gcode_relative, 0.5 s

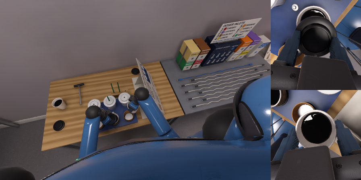R 392 -76 209, 18 17 -97, 71 -70 1, 71. L 359 97 158, 10 -19 -98, -90 -43 -1, 58. Base. Head -14 60. Camera 94 -16 950, 48 -12 -87, -25 -97 0

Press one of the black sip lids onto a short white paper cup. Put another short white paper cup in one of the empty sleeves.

T1 G91 G1 X-17.4 Y35.1 Z-17.6 A0.1 B0.0 C-2.2 S68.9
T2 G91 G1 X-9.1 Y-21.2 Z-12.8 A0.8 B0.6 C-7.8 S52.3
